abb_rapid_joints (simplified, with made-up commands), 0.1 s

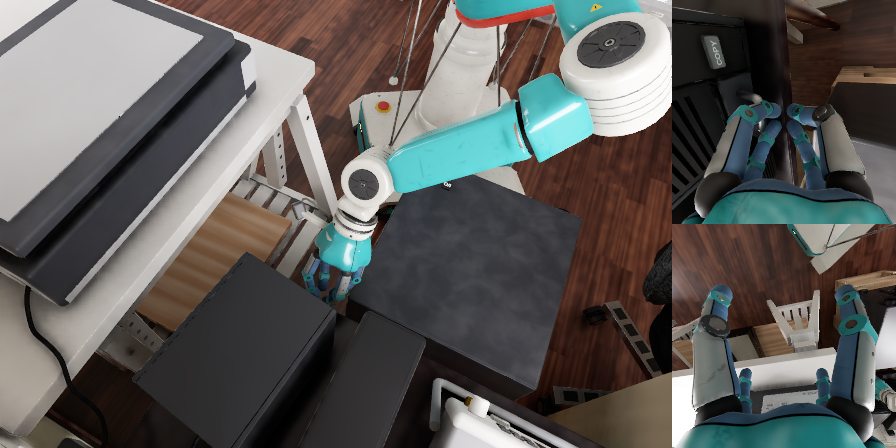R joints 112 20 -66 86 100 -98 1, 414 60 282, 0 0 -100, 0 100 0, 126, tips 0 -73 123, 72 0 123, 0 72 123, -72 0 123. L joints 21 96 -44 98 -127 45 -49, 426 652 27, 32 37 -87, 14 -93 -35, 14, tips 0 14 123, 14 0 123, 0 -14 123, -14 0 123. Torso joints 188. Camera 465 927 699, -9 -51 -86, -99 11 4
T_ROB_R: MoveAbsJ [112.4,20.1,-66.0,86.0,99.9,-98.0,1.1], v10, fine, tool0;
T_ROB_R: g_MoveTo 126.1;
T_ROB_R: Set_thumb [0.0,-72.5,123.2];
T_ROB_R: Set_index [72.4,0.0,123.3];
T_ROB_R: Set_middle [0.0,72.4,123.3];
T_ROB_R: Set_ring [-72.4,0.0,123.3];
T_ROB_L: MoveAbsJ [20.7,95.7,-43.5,98.5,-126.9,45.3,-48.9], v10, fine, tool0;
T_ROB_L: g_MoveTo 14.2;
T_ROB_L: Set_thumb [0.0,13.8,123.2];
T_ROB_L: Set_index [13.8,0.0,123.4];
T_ROB_L: Set_middle [0.0,-13.7,123.2];
T_ROB_L: Set_ring [-13.9,0.0,123.4];
Set_torso [188.0];

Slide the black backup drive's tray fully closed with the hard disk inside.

T_ROB_R: MoveAbsJ [112.4,20.0,-66.1,85.9,99.9,-98.0,1.1], v10, fine, tool0;
T_ROB_L: MoveAbsJ [21.0,95.4,-43.5,97.6,-126.4,45.2,-49.8], v40, fine, tool0;
T_ROB_L: g_MoveTo 15.6;
T_ROB_L: Set_thumb [0.0,13.9,123.5];
T_ROB_L: Set_index [13.8,0.0,123.8];
T_ROB_L: Set_middle [0.0,-15.2,123.8];
T_ROB_L: Set_ring [-13.8,0.0,123.8];
